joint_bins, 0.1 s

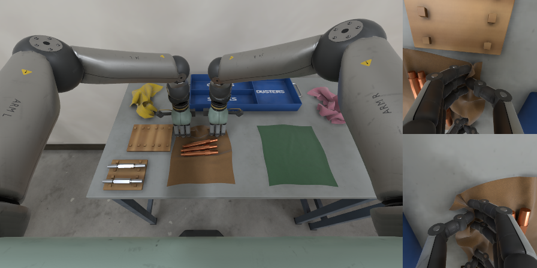R joints 100 7 -127 77 -58 19 -20, 579 -66 15, -4 -1 -100, -100 -1 4, 0, tips 0 -1 137, 23 5 142, 0 13 145, -23 5 142. L joints 95 12 -117 77 -66 12 -24, 576 76 16, -4 0 -100, 100 1 -4, 0, tips 0 1 137, 23 -8 143, 0 -13 145, -23 -8 143. Torso joints 767. Base. Head 0 54. Camera 129 0 624, 58 0 -81, 0 -100 0

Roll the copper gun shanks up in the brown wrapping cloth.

128 128 128 129 128 128 128 0 128 128 128 128 128 128 128 128 128 128 128 128 128 128 128 128 128 128 128 0 128 128 128 128 129 128 128 129 128 128 128 128 128 128 128 128 128 128
